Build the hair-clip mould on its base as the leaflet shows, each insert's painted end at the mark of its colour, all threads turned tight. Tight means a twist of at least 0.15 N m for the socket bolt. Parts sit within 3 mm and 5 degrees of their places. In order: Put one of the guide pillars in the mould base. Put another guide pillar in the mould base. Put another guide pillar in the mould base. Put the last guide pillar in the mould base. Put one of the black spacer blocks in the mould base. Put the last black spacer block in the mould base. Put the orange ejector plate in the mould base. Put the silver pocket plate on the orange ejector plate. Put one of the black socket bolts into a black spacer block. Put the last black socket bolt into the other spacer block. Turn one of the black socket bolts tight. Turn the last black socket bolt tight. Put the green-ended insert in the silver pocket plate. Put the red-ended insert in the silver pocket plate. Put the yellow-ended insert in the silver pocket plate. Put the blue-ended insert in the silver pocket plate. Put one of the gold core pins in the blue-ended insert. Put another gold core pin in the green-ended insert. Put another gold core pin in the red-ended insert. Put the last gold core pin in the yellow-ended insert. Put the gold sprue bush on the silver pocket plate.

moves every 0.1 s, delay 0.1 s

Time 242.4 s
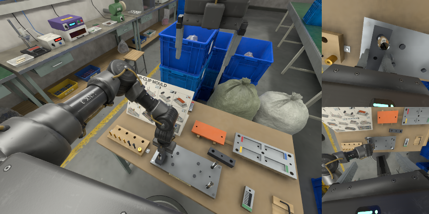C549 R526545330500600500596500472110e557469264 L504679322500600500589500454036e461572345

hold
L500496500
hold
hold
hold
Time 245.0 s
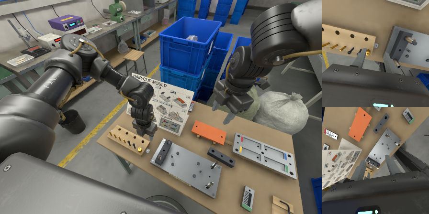C549 R557602324500600500528500404056e599500290 L481657334500600500589500454050e434552350

R520539495500520500500e527537511 L499500500
R521539495500520500500e526538509
R523540495501520500500e523537506
R524540495501520499500e525541504
R522539495500520500500e523542503
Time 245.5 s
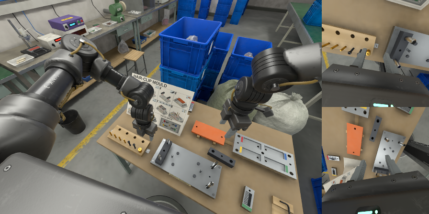C549 R569622322500600500492500400056e612519294 L481657334500600500589500454050e434552350

R521539495500520500500
R521539496500520500500e520538498
R521540495500520500500e520541496
R521544496500519500500e519544495
R518549496501516499500e517551494
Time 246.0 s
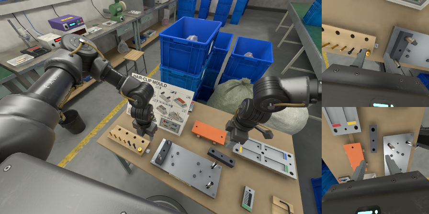C549 R580643320500600499457499410056e623540293 L481657334500600500589500454050e434552350

R512554497501511499500
R505555498500505500500
R501548500
R499537500
R499520500501500500500e498519499
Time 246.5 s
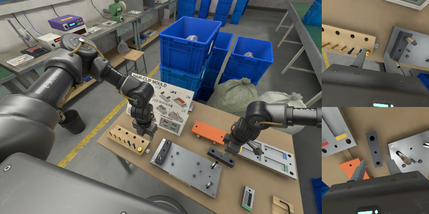C549 R584669319500600499445499416056e623562292 L481657334500600500589500454050e434551350

Re500510498
hold
hold
R500500500
hold
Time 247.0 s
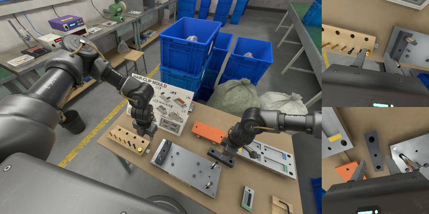C549 R584674319500600500445500416056e623565292 L481658334500600500589500454050e434552350

L499500501
hold
hold
L500500500
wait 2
R500509499
